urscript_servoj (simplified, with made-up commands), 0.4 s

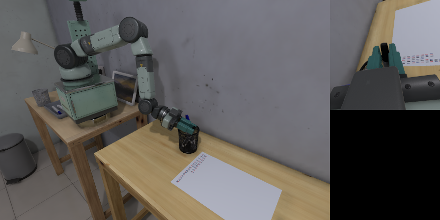R joints -33 68 -15 106 2 -63 27, 597 199 134, 88 34 -34, 28 -94 -21, 18. Camera 997 -316 548, -66 60 -44, 69 73 -4
servoj([-0.5777, 1.1950, -0.2553, 1.8455, 0.0266, -1.1000, 0.4742])
rq_move(207)

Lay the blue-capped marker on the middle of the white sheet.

servoj([-0.5789, 1.1884, -0.2555, 1.8569, 0.0263, -1.1047, 0.4737])
rq_move(176)
